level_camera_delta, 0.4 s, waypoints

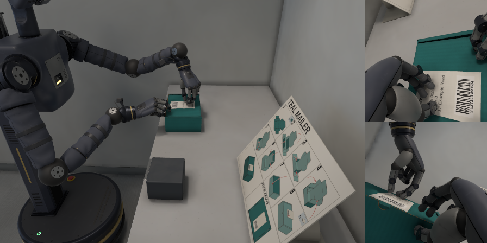R -81 551 1024, 76 56 33, 60 -80 -1, 22, tips 15 28 124, 24 65 125, 6 65 125, -10 40 66, -22 39 60. L 13 534 1103, -7 99 10, -55 -13 82, 15, tips 15 -34 124, 25 -67 126, 6 -60 125, -10 -40 66, -21 -39 60. Base. Camera 1380, -1 51 86, 100 1 0

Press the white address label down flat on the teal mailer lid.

R501501500500500500499t499500501i500500500m500499500r500500500l500500500 L466504501501500501498t500500500i500504500m500500500r500500500l500500500 B500500500
